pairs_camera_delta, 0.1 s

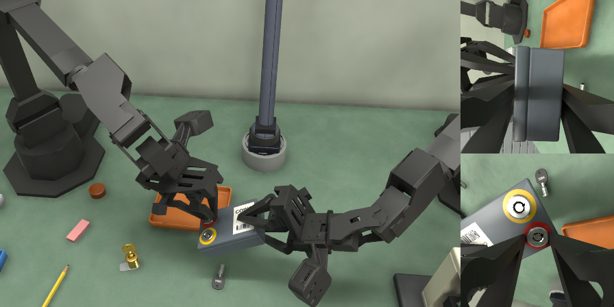R -38 97 654, 47 64 61, -78 -3 63, 25. L 29 114 635, -83 11 54, 47 65 60, 33. Camera 654, 0 -71 -70

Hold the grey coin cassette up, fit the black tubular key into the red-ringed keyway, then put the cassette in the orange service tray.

R: position x=-1 y=-2 z=+0 rotation rx=+0.1 ry=-0.2 rz=-0.2 grip=+11 | L: position x=+0 y=+1 z=+2 rotation rx=+0.1 ry=+0.3 rz=+0.0 grip=-10
